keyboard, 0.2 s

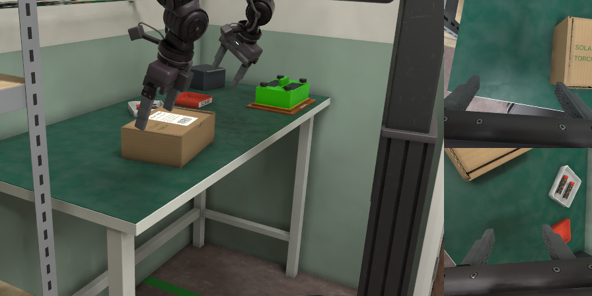R 22 287 1430, -39 87 32, -67 -50 55, 69. L -123 296 1033, -29 94 19, 36 -8 93, 110. Base. Camera 458, 1 33 94, 100 -4 0

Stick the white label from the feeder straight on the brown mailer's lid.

R> w1
